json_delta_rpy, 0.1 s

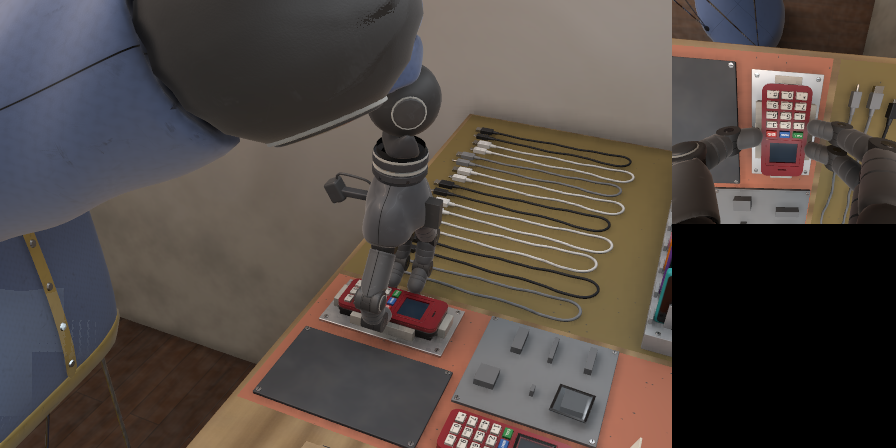R 506 247 20, 0 3 -100, 6 100 3, 52, tips 0 -37 162, 15 37 165, -15 37 165. Camera 709 -463 573, -31 80 -52, 93 37 1

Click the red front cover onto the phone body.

{"arm": {"position": {"x": 4.2, "y": -1.5, "z": 2.3}, "grip": 0.33, "thumb": {"thumb_x": 0.0, "thumb_y": 2.2, "thumb_z": -1.4}, "index": {"index_x": 0.0, "index_y": -0.9, "index_z": -0.7}, "middle": {"middle_x": 0.0, "middle_y": -0.9, "middle_z": -0.6}}}
